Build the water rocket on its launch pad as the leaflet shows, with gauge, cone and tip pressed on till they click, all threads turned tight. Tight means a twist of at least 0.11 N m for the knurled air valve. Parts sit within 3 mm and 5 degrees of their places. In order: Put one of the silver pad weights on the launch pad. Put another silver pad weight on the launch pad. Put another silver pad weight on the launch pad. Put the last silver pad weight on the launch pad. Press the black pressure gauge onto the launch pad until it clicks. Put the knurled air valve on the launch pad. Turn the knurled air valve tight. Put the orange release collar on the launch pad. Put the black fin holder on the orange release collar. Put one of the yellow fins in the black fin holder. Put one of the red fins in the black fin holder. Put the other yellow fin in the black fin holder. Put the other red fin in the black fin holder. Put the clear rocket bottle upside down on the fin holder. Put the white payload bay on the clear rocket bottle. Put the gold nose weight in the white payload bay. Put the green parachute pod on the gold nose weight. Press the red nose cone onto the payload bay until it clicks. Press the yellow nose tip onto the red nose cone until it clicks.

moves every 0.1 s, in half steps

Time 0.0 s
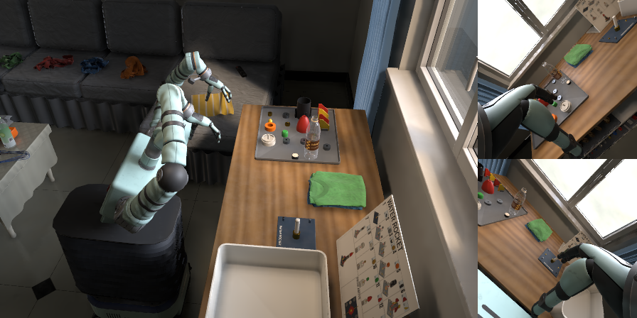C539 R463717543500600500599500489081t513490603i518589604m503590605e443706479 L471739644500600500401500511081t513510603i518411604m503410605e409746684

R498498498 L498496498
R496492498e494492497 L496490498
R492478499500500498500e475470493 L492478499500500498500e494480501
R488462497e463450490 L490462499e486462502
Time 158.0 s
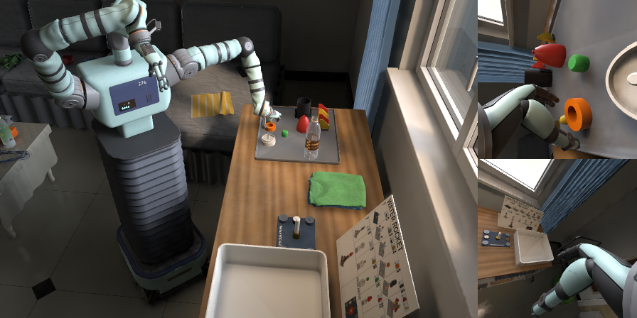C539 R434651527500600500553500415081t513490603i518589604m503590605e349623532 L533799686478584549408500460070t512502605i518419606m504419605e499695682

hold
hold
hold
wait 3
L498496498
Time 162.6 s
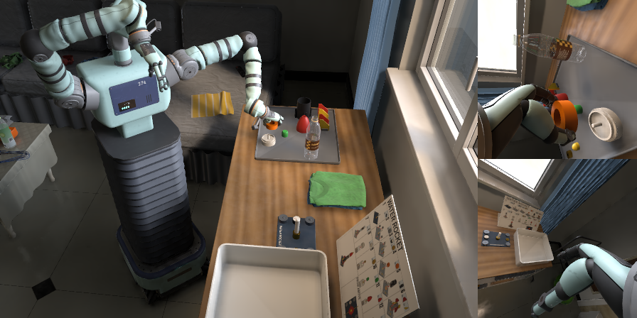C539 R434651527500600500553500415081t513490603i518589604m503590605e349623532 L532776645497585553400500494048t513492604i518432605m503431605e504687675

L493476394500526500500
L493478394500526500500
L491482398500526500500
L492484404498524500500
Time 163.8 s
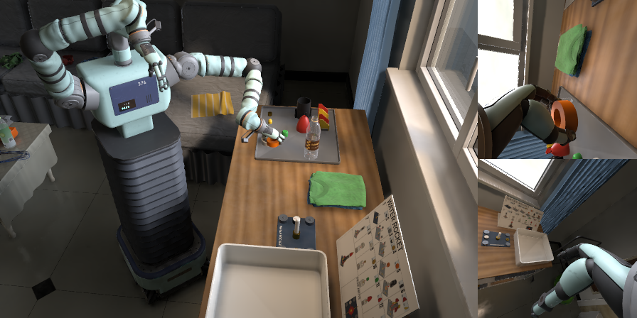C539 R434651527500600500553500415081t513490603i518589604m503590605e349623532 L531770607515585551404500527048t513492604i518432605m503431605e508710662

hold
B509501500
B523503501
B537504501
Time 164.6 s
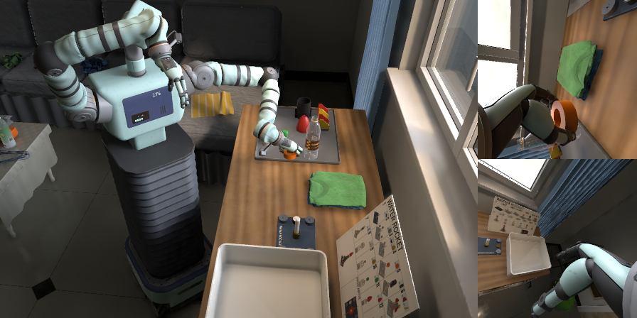C539 R453652504499600501553501415081t513490603i518589604m503590605e365623513 L549771585514585552404499527048t513492604i518432605m503431605e523711643

B519502500
hold
hold
hold
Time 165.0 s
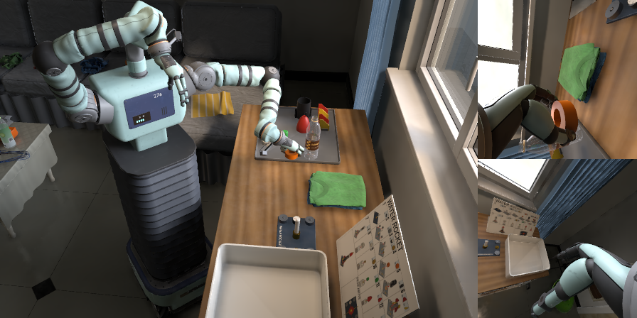C539 R451650505500600500553500415081t513490603i518589604m503590605e367622509 L549769585515585551404501527048t513492604i518432605m503431605e526710640

hold
hold
hold
hold
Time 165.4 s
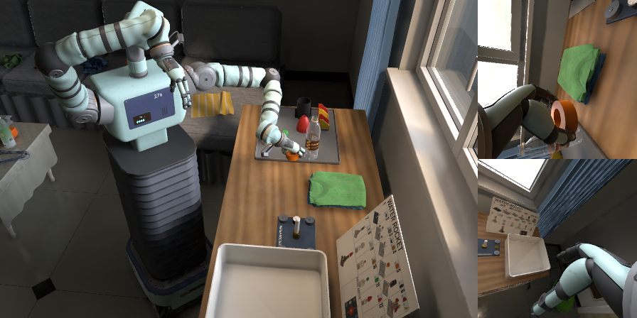C539 R453651503499600500553501415081t513490603i518589604m503590605e368623509 L550770583514585551404500527048t513492604i518432605m503431605e526711639

hold
hold
hold
L498496474500506500500
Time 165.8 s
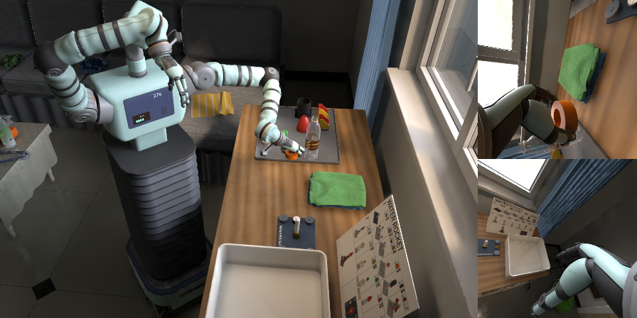C539 R452650505500600500553500415081t513490603i518589604m503590605e367623509 L549769584515585551404500527048t513492604i518432605m503431605e526710640

L497494446500514500500
L493492418500520500500
L492490398500526500500
L491490390500528498500
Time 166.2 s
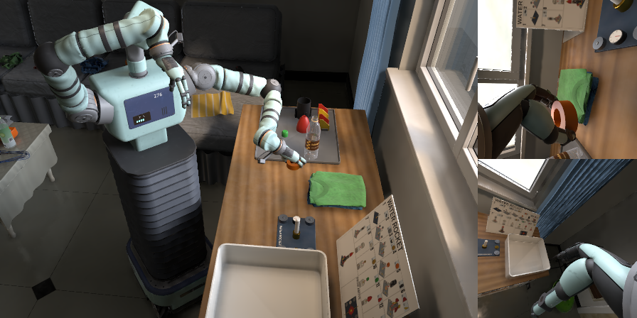C539 R452651504500600500553500415081t513490603i518589604m503590605e368623509 L549769564523585548410500543048t513492604i518432605m503431605e527718629

L489492388498530498500
L489496388498530500500
L491498390498530500500
L491500390498530498500
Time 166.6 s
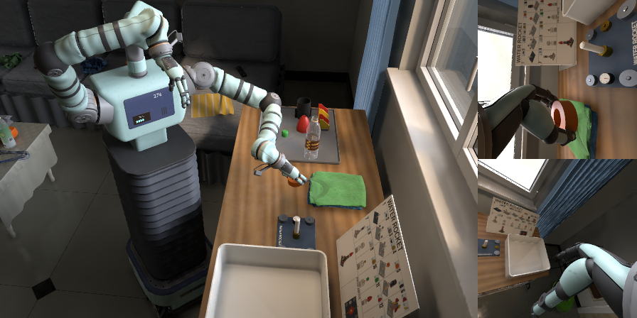C539 R452651504500600500553500415081t513490603i518589604m503590605e368623509 L547769539533585542421500561048t513492604i518432605m503431605e526724611

L491502388498530498500
L491506388498530500500e489496421
L491510392498530500500e487492423
L492514404498526500500
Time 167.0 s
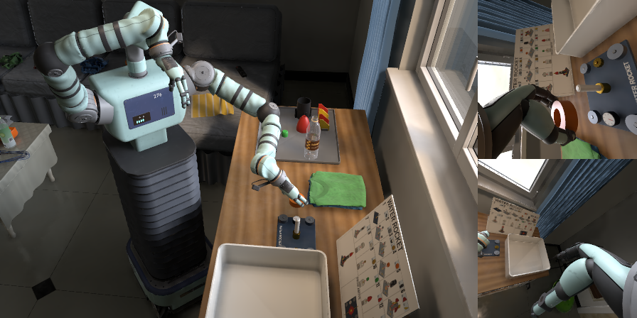C539 R452651504500600500553500415081t513490603i518589604m503590605e368623509 L546771514541584535436499577048t513492604i518432605m503431605e523724593

L493520422498522500500
L495524450496516498500
L497522478496508498500t499489499
L498512494498504500500
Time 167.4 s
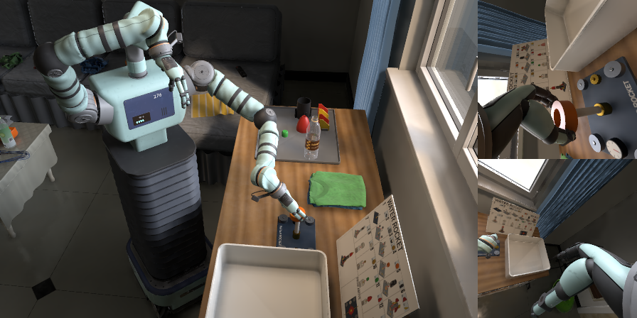C539 R452651504500600500553500415081t513490603i518589604m503590605e368623509 L546777505544584530443500582048t512492604i518432605m503431605e519726584

L498502500
hold
hold
L500508500496500502500
